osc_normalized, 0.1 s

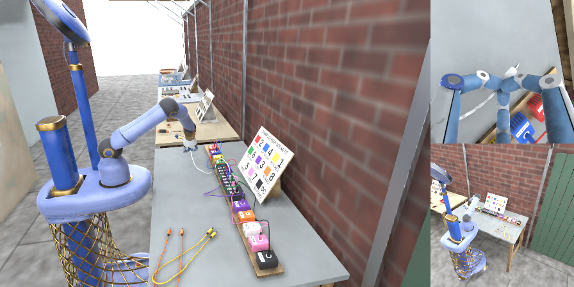R 468 409 913, 0 56 -83, 83 46 31, 1, tips 0 -9 133, 6 3 129, -8 7 133. Base. Camera 344 -1199 1618, 17 91 -38, 98 -19 -2

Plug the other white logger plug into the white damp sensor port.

[-0.009, -0.135, 0.089, -0.046, -0.074, 0.027, 1.00, 0.000, 0.000, 0.000, 0.000, 0.000, 0.000, 0.006, 0.000, -0.006, 0.000, 0.000, 0.000]
